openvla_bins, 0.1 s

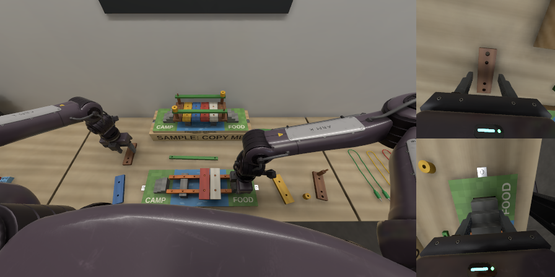R 126 193 587, 0 56 83, 1 83 -56, 56. L -409 60 699, 0 55 83, 100 -5 3, 58. Base. Head 8 56. Camera 655, 0 -56 -83

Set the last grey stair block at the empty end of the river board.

128 129 129 128 128 128 106 128 128 128 128 128 128 134 128 128 128 128 128
